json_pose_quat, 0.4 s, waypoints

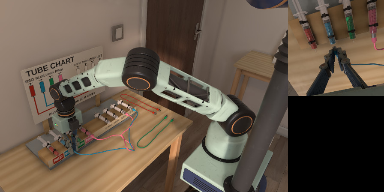R 531 308 76, -1 0 -100, 0 -100 0, 10. Base. Camera -118 660 781, 53 -66 -53, -76 -64 4
{"arm": {"position": [0.531, 0.308, 0.076], "rotation": [0.001, -1.000, -0.002, 0.007], "gripper": 0.010}, "base": [0.000, 0.000, 0.000]}

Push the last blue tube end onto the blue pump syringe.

{"arm": {"position": [0.539, 0.308, 0.077], "rotation": [0.002, -1.000, -0.001, 0.005], "gripper": 0.000}}
